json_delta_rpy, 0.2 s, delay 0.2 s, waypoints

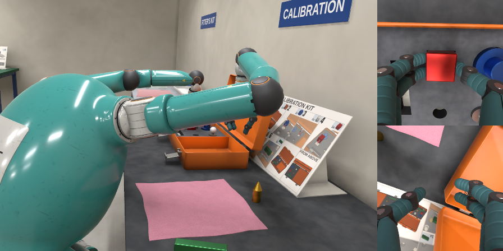R 432 -352 179, 0 1 -100, 18 98 1, 41, tips 0 -30 145, 12 29 146, -12 29 147. L 662 23 71, 10 12 -99, 74 -67 0, 37, tips 0 28 145, 12 -26 146, -12 -25 146. Base. Camera -490 -821 441, 78 58 -25, 61 -79 7

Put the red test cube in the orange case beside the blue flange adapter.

{"right": {"position": {"x": -0.3, "y": 0.9, "z": -0.5}, "grip": 0.32, "thumb": {"thumb_x": 0.0, "thumb_y": 0.3, "thumb_z": 0.0}, "index": {"index_x": 0.0, "index_y": 0.3, "index_z": -0.1}, "middle": {"middle_x": 0.0, "middle_y": 0.2, "middle_z": -0.3}}, "left": {"position": {"x": -0.3, "y": 0.4, "z": 0.7}, "grip": 0.33, "thumb": {"thumb_x": 0.0, "thumb_y": 3.3, "thumb_z": 0.2}, "index": {"index_x": 0.0, "index_y": -3.2, "index_z": 0.2}, "middle": {"middle_x": 0.0, "middle_y": -3.1, "middle_z": 0.1}}, "base": {"forward": 0.2, "left": 0.0, "turn_left": 0.0}}
